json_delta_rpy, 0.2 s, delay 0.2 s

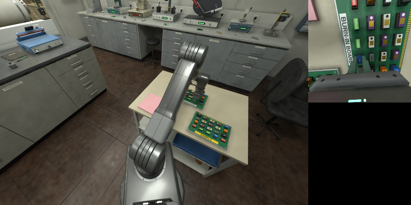R 520 -416 39, 0 0 -100, 79 -61 0, 15. Base. Camera -93 -7 738, 66 -6 -75, -9 -100 0

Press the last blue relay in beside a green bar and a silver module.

{"arm": {"position": {"x": 0.7, "y": -0.4, "z": 8.6}, "grip": 0.00}}
